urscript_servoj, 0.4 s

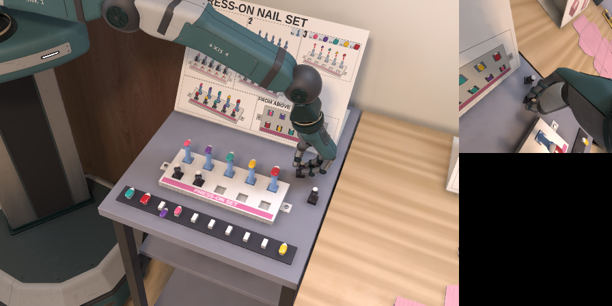R joints -45 82 32 51 4, 550 513 21, -29 -23 -93, 69 61 -37, 8, tips 15 35 126, 24 58 126, 6 58 126. Torso joints 650. Base. Camera 1100 -26 828, -59 37 -72, 51 86 2
servoj([-0.7839, 1.4369, 0.5569, 0.8857, 0.0698])
rq_move(235)
set_thumb([0.015, 0.035, 0.126])
set_index([0.024, 0.058, 0.126])
set_middle([0.006, 0.058, 0.126])
set_torso([0.650])
set_base([0.000, 0.000, 0.0000])

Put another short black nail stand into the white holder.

servoj([-0.7831, 1.4152, 0.5822, 0.8820, 0.0689])
rq_move(255)
set_thumb([0.015, 0.040, 0.124])
set_index([0.023, 0.055, 0.125])
set_middle([0.006, 0.057, 0.125])
